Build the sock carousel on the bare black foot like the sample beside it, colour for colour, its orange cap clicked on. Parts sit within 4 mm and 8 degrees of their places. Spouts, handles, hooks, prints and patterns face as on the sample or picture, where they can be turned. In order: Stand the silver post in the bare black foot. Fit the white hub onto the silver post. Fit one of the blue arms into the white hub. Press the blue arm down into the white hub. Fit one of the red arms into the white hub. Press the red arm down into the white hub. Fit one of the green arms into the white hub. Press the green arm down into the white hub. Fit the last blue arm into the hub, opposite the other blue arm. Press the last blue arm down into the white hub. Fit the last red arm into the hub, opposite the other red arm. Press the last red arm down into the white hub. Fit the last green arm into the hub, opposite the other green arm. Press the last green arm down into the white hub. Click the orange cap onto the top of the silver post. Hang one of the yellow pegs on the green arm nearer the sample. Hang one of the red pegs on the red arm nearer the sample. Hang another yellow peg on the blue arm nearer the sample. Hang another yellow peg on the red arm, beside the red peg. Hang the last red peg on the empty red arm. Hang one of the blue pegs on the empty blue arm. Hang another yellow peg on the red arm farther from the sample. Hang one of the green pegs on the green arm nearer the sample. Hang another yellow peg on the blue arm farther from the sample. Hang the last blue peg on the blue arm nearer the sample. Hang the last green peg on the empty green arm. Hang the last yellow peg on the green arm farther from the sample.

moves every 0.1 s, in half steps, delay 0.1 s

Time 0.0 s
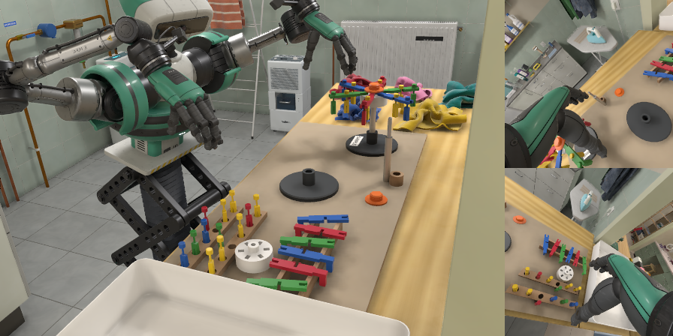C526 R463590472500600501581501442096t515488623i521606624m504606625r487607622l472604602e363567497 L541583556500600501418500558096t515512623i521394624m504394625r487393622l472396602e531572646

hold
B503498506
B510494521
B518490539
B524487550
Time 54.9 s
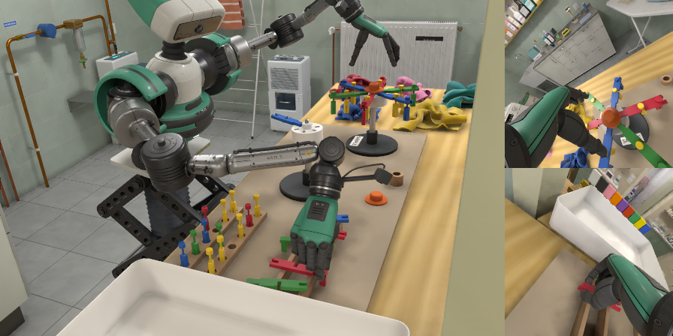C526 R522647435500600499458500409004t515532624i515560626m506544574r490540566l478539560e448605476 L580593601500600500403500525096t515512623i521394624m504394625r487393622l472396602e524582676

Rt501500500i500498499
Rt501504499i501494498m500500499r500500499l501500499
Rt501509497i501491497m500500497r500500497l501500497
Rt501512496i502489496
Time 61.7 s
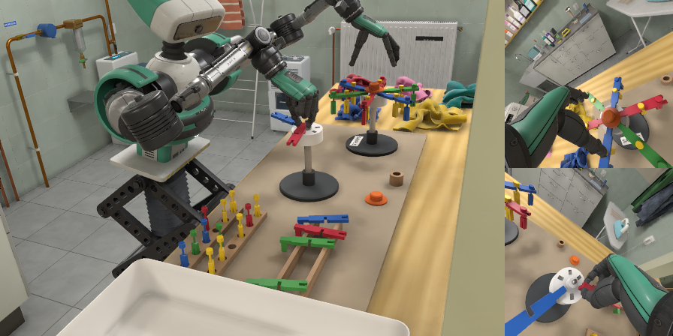C526 R522609528503600503589499455001t515535624i517558626m506545562r490543556l478542551e444582474 L580593601500600500403500525096t515512623i521394624m504394625r487393622l472396602e524582676

R500516500
hold
hold
hold
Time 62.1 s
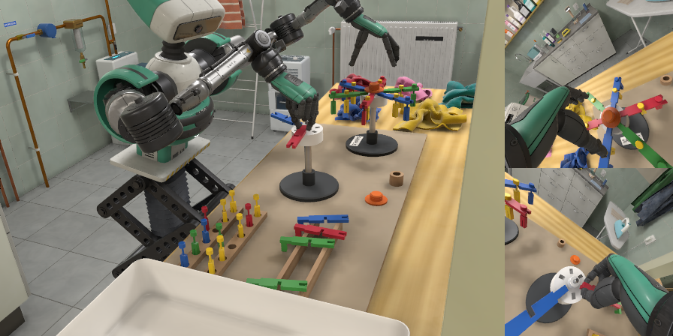C526 R522611528503600503589499455001t515535624i517558626m506545562r490543556l478542551e444583474 L580593601500600500403500525096t515512623i521394624m504394625r487393622l472396602e524582676

Rt503516494
hold
hold
R500502500500500500500t501508498i500491497
R500498500t499500500i500499500
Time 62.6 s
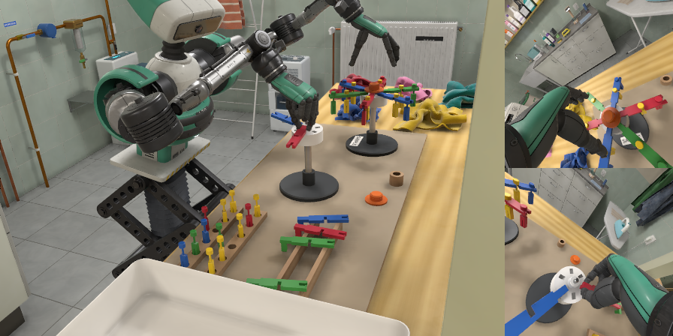C526 R522611528503600503589499455001t516535623i517558626m506545562r490543556l478542551e444583474 L580593601500600500403500525096t515512623i521394624m504394625r487393622l472396602e524582676

Rt500499500i500501500
R500496500t500499500i501502500
R500484500t500499500i500502500
R498472500t500498500i500502500
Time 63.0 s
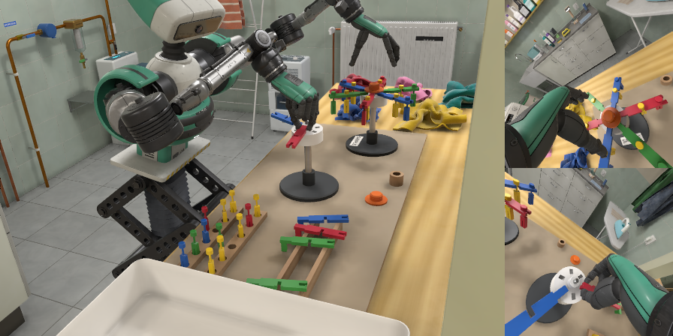C526 R522610528503600503589499455005t515533624i517560626m506545562r490543556l478542551e444582474 L580593601500600500403500525096t515512623i521394624m504394625r487393622l472396602e524582676

R493474503503500505500t500495500i499505500m500499504r500498503l501498502
R489482506506500511500t500497500r500497504l500499503
R484492507507500516500t500498500i499503499m500499508r500498507l501498505e502488502
R482498507507500514500m500500505l500499504
